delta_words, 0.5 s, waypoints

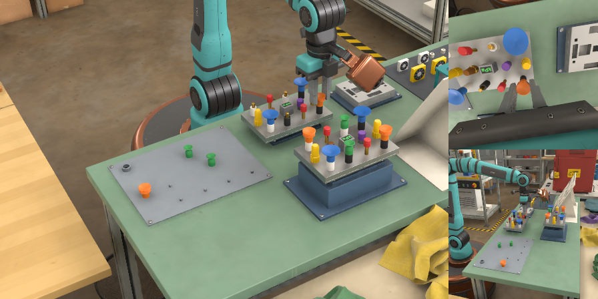R 171 985 1507, 0 100 0, 84 0 55, 26. Camera 1068, -4 60 80, 100 6 0

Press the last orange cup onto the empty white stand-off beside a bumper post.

R up 7 tipaway 0 open 15
